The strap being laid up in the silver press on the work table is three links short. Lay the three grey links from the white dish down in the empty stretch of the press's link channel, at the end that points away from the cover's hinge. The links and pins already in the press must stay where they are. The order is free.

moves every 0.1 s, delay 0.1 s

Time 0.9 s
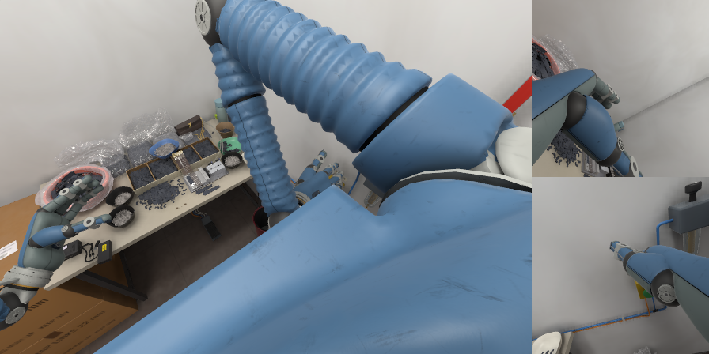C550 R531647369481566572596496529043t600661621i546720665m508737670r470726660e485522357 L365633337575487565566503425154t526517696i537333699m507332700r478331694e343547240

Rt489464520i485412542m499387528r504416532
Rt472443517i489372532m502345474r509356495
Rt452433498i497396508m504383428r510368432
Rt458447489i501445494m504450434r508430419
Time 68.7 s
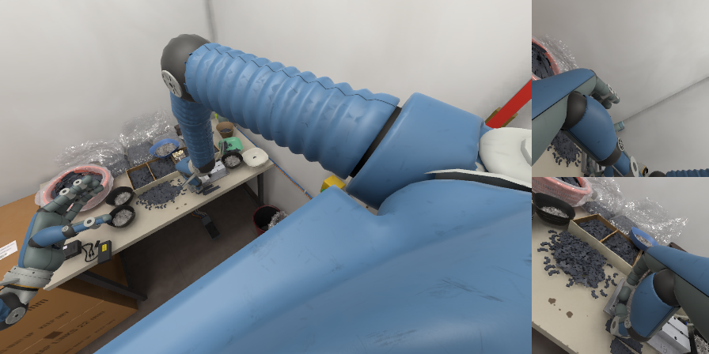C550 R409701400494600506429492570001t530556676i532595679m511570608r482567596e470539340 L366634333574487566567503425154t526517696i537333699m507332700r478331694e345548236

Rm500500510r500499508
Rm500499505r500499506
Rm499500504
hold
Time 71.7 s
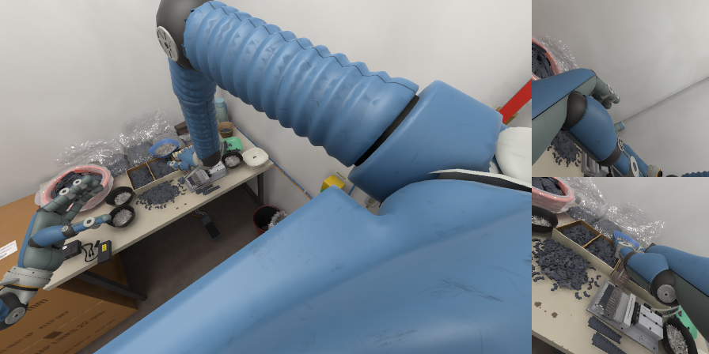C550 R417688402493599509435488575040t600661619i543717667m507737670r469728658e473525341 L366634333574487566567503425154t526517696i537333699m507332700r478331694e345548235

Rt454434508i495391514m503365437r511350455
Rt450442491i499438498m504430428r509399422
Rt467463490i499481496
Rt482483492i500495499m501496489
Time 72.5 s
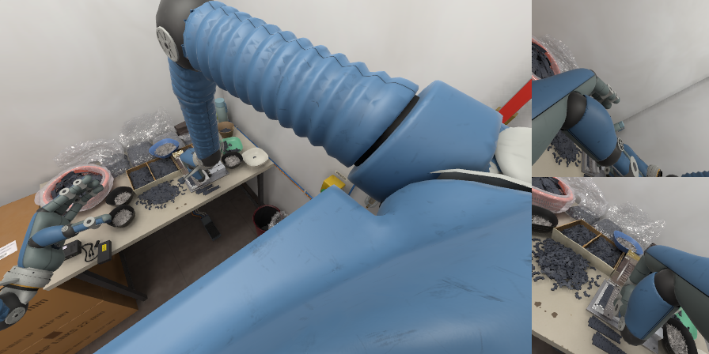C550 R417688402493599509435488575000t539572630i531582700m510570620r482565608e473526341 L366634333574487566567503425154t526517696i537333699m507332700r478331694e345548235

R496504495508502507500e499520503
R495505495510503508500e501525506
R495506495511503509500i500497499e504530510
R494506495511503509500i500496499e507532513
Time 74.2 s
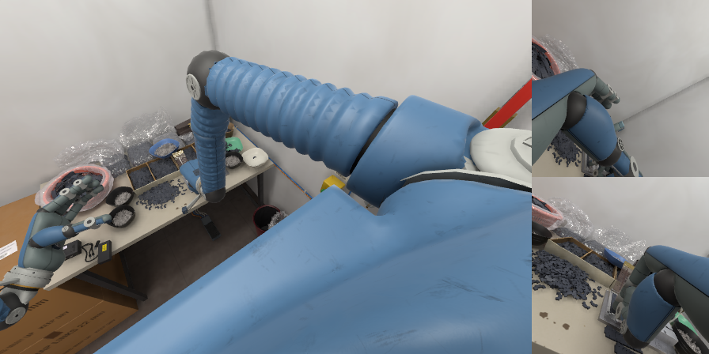C550 R411695400473589537447454571000t537570629i532577698m511570620r481565606e477548347 L366634333574487566567503425154t526517696i537333699m507332700r478331694e345548236

R503501500
hold
R503500500
hold
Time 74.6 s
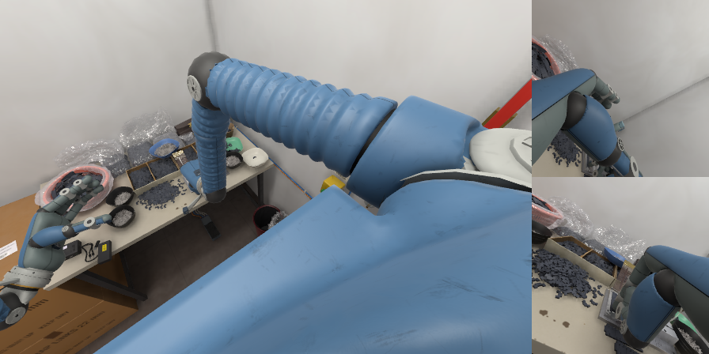C550 R411696400473589537447454571000t537570629i532577698m511570620r481565606e477548348 L366634333574487566567503425154t526517696i537333699m507332700r478331694e345548236

R502500501
hold
R502500500
R501500500
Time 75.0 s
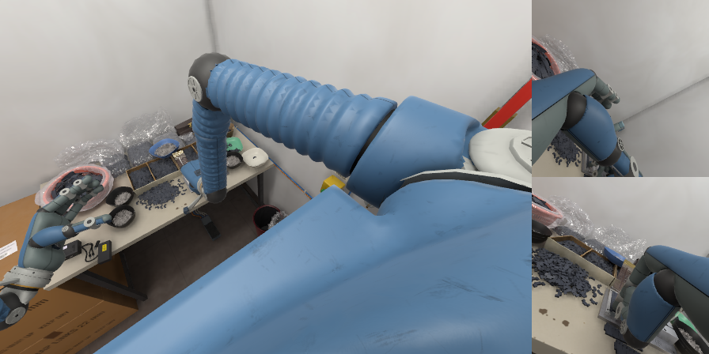C550 R411697400473589537447455571000t537570629i532577698m511570620r481565606e477549348 L366634333574487566567503425154t526517696i537333699m507332700r478331694e345548236

R501500499
hold
hold
R502496500
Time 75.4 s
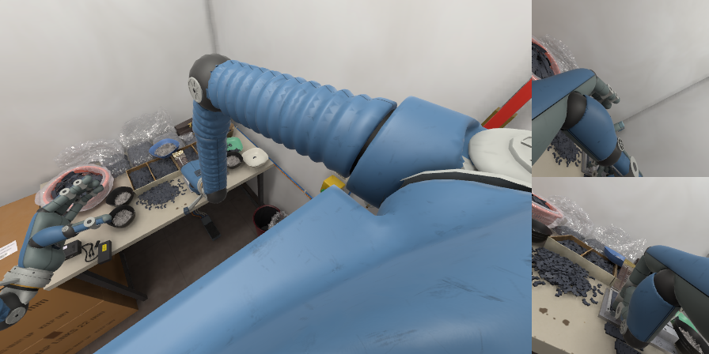C550 R411697400473589537447454571000t537570629i532577698m511570620r481565606e477549348 L366634333574487566567503425154t526517696i537333699m507332700r478331694e345548236

R503492500
R506487501498500499500
R510483502496500498500
R514480503494500496500
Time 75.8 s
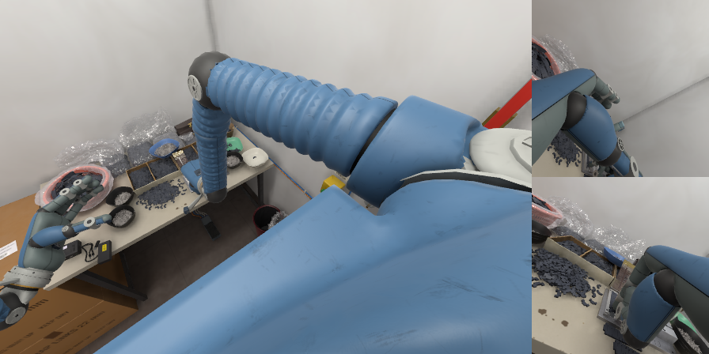C550 R412695400473589536447455572000t537570629i532577698m511570620r481565606e478546348 L366634333574487566567503425154t526517696i537333699m507332700r478331694e345548236

R517478504493500495500
R517481504493500495500
R515484504494500496500
R510490502
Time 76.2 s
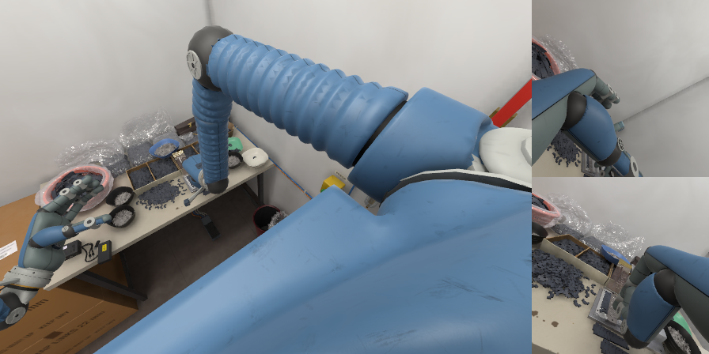C550 R417690401478593530445463574000t537570629i532577698m511570620r481565606e480535351 L366634333574487566567503425154t526517696i537333699m507332700r478331694e345548236

hold
R503497500
hold
hold
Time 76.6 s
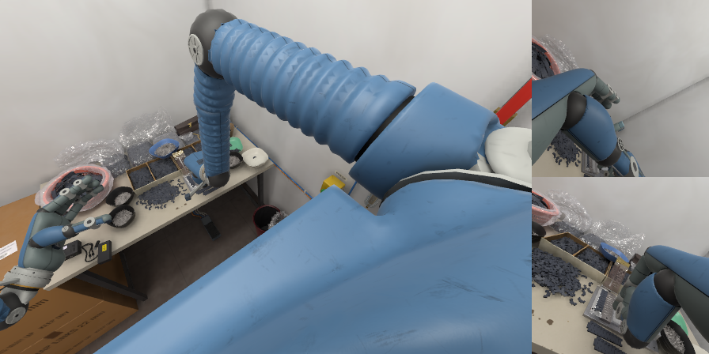C550 R418688401479594527444465575000t537570629i532577698m511570620r481565606e481533351 L366634333574487566567503425154t526517696i537333699m507332700r478331694e345548235

hold
hold
R502498501
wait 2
R499501499501498501500
R496503498503496502500
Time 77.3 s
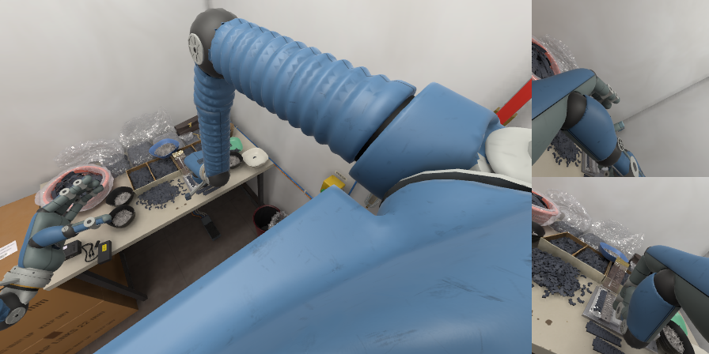C550 R418688402479594528444465575000t537570629i532577698m511570620r481565606e481533351 L366634333574487566567503425154t526517696i537333699m507332700r478331694e345548236

R493506496504493503500
R491508496505492504500
R489509495505491505500
R490509495505490505500
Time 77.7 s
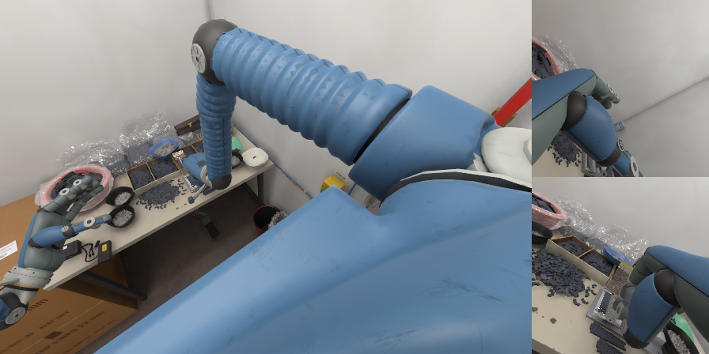C550 R415690401474592530439460569000t537570629i532577698m511570620r481565606e481538352 L366634333574487566567503425154t526517696i537333699m507332700r478331694e345548236

R491509495504491504500
R493509496503493504500
R496510497502496503500
R498510498
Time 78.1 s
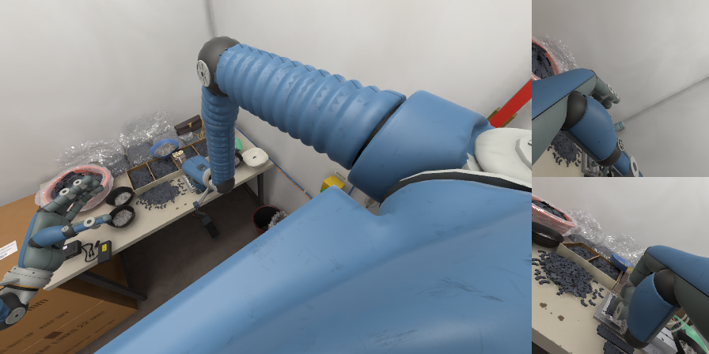C550 R412694400468589531435455562000t537570629i532577698m511570620r481565606e482545353 L366634332574487566567503425154t526517696i537333699m507332700r478331694e345548235

R500507500501499501500
hold
hold
hold
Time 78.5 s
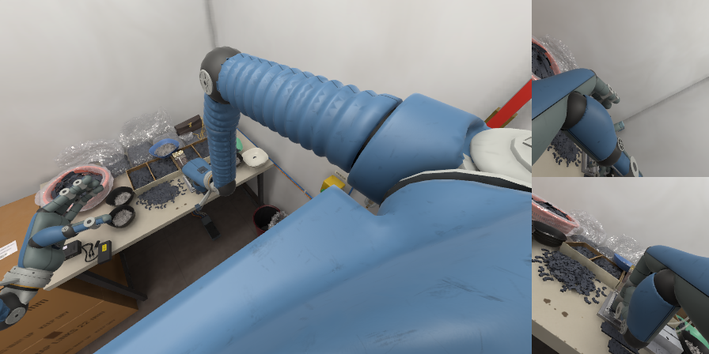C550 R412696400467589532435454561000t537570629i532577698m511570620r481565606e482548353 L366634332574487566567503425154t526517696i537333699m507332700r478331694e345548235

hold
R501499499
R501501498
R501502498
R501502498500501500500
R501501498500504500500
R501500498500508500500
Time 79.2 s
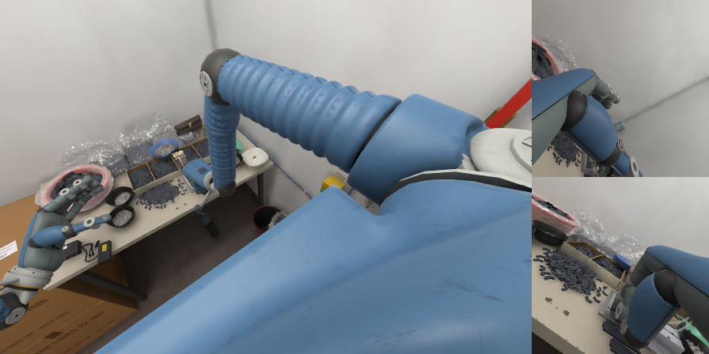C550 R411697399467589532435454561000t537570629i532577698m511570620r481565606e482548353 L366634333574487566567503425154t526517696i537333699m507332700r478331694e345548235

R501499497500511500500
R501499497500513500500
R500499497500513500500
R500499498500513500500
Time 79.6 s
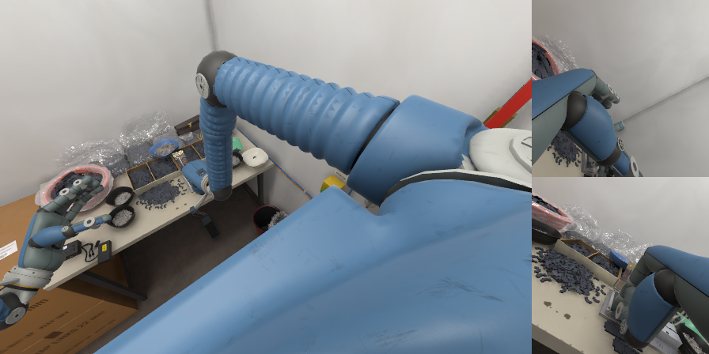C550 R412697399470589534442454567000t537570629i532577698m511570620r481565606e480549351 L366634333574487566567503425154t526517696i537333699m507332700r478331694e345548236

R500499498500513500500
R500499498500513500500
R500499498500513500500
R500499498500513500500
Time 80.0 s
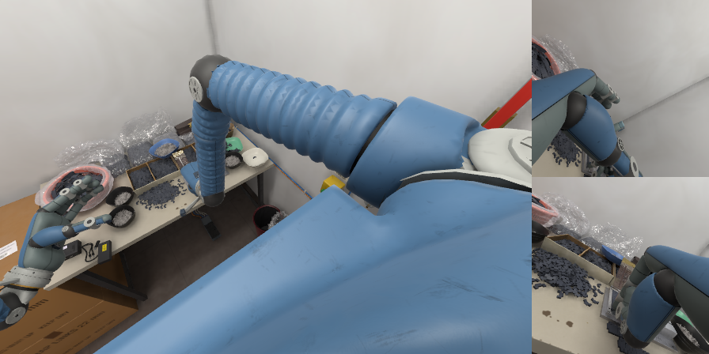C550 R412696403476589539454454576000t537570629i532577698m511570620r481565606e476549350 L366633337575487565566503425154t526517696i537333699m507332700r478331694e343547240

R500499499500512500500
R500499500500509499500
hold
R500499501501501500500
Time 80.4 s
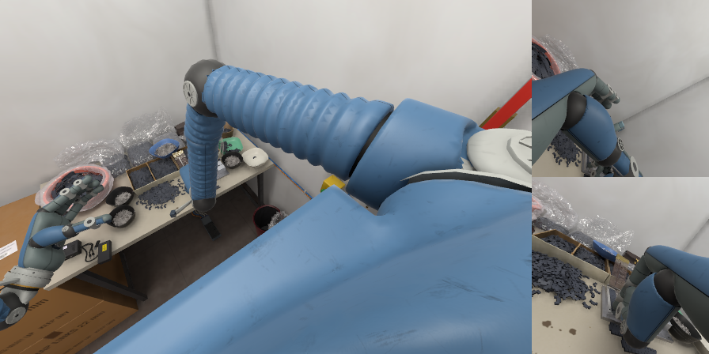C550 R412696403481589541464455581000t537570629i532577698m511570620r481565606e474550348 L366633337575487565566503425154t526517696i537333699m507332700r478331694e343547240

R500499502501498500500
R501500503500496500500
Ri500501500
R501498501500498500500
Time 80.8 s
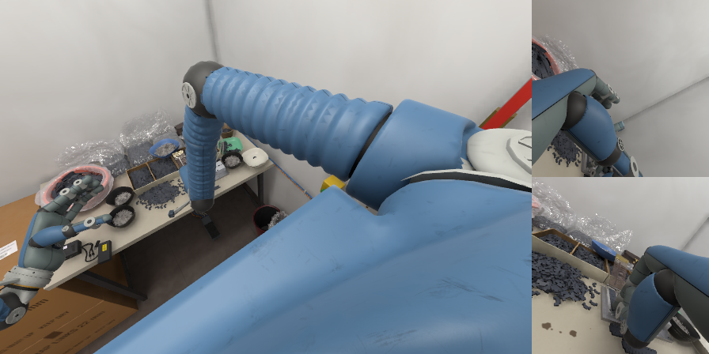C550 R411696403481589542463454581000t537570629i532577698m511570620r481565606e474550348 L366633337575487565566503425154t526517696i537333699m507332700r478331694e343547241

R501494500
R502490500
R505487502499498500500i500502501
R508486503497495499500
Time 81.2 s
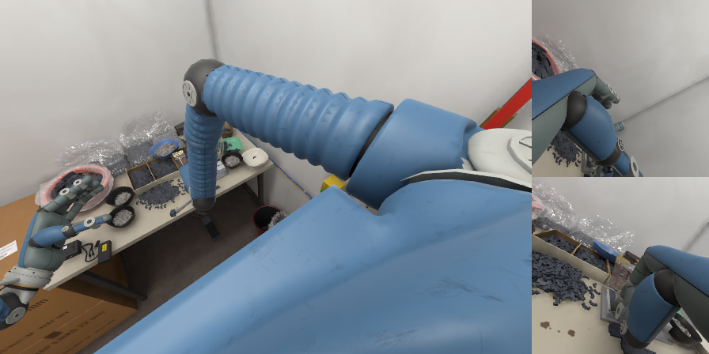C550 R411696400480589541461454580000t537569629i532576698m511570620r481565606e475549345 L366634333574487566567503425154t526517696i537333699m507332700r478331694e345548236

R513485505495492497500i500501500
R515485506494491497500
R517484506494490497500
R516485505494490497500
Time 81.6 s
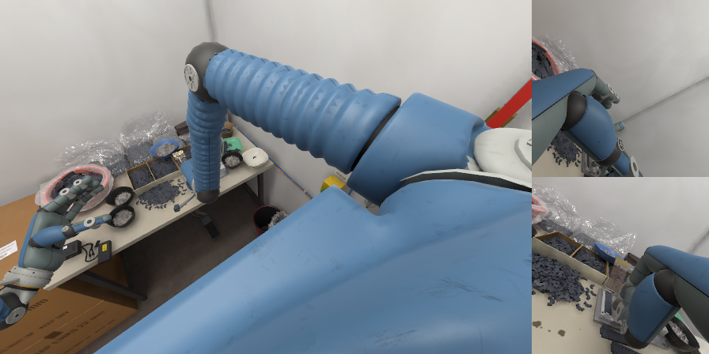C550 R414692401479591537455458579000t537569629i532576698m511570620r481565606e477543348 L366634333574487566567503425154t526517696i537333699m507332700r478331694e345548236

R515487504495492497500
R511489503496494498500i499502501
R508493501497496498500
R504495501i500501500
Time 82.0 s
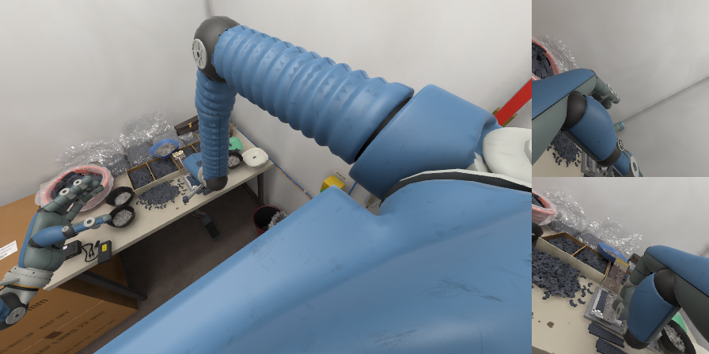C550 R418689402479593529445464576000t537570629i532577698m511570620r481565606e483534353 L366634333574487566567503425154t526517696i537333699m507332700r478331694e345548235

hold
hold
Ri500499500
Ri500498500
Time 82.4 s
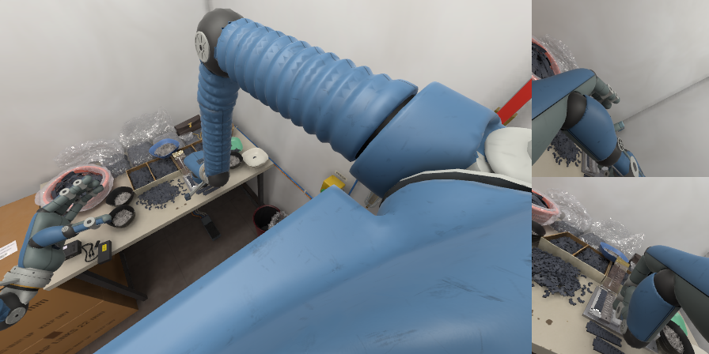C550 R418688402479594528444466575000t537570629i532577698m511570620r481565606e483533354 L366634333574487566567503425154t526517696i537333699m507332700r478331694e345548235

Ri499500500
hold
R502498500i500501500
R504498503
R510496512500500501500
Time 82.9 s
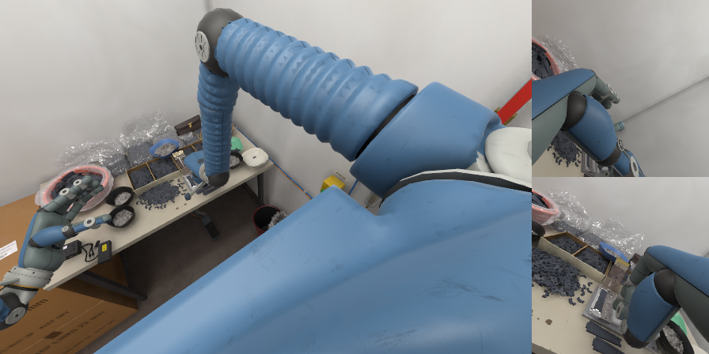C550 R419688402480594528444466575000t537570629i532577698m511570620r481565606e483533354 L366634333574487566567503425154t526517696i537333699m507332700r478331694e345548235

R521494526501500502500i500499500e510503509
R533492541i500498500e515501513
R547490554501499502500i500500501e521499517
R560488562501499502500e526497520
